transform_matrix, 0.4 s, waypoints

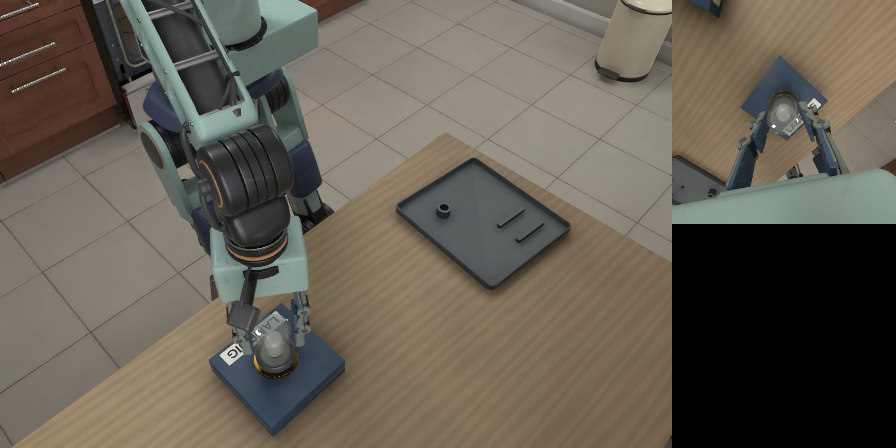R 519 -322 99, 0 0 -100, -57 -82 0, 52. Base. Camera 842 -527 729, -47 46 -75, 71 71 -1
matrix: 0.820 -0.572 -0.003 0.519 -0.572 -0.820 -0.004 -0.322 0.000 0.005 -1.000 0.099; gripper: 0.052
base: 0.000 0.000 0.000

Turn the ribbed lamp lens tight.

matrix: 0.708 -0.706 -0.003 0.520 -0.706 -0.708 -0.003 -0.323 0.000 0.005 -1.000 0.099; gripper: 0.045
